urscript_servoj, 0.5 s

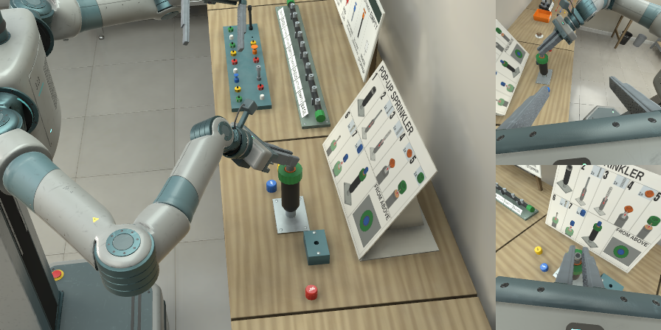R joints 83 55 -84 122 -127 55 48, 683 -186 195, 67 36 -65, 48 -88 0, 15. L joints 67 38 -33 108 -66 88 -5, 537 93 351, -11 -81 -58, -95 -9 31, 128. Torso joints 715. Camera 522 -1356 1258, 4 74 -67, 99 -10 -5
servoj([1.4541, 0.9652, -1.4623, 2.1231, -2.2251, 0.9611, 0.8364]) # right
rq_move(226) # right
servoj([1.1685, 0.6604, -0.5741, 1.8851, -1.1562, 1.5366, -0.0897]) # left
rq_move(0) # left
set_torso([0.715])

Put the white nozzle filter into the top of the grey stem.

servoj([1.4542, 0.9622, -1.4638, 2.1200, -2.2205, 0.9658, 0.8337]) # right
rq_move(196) # right
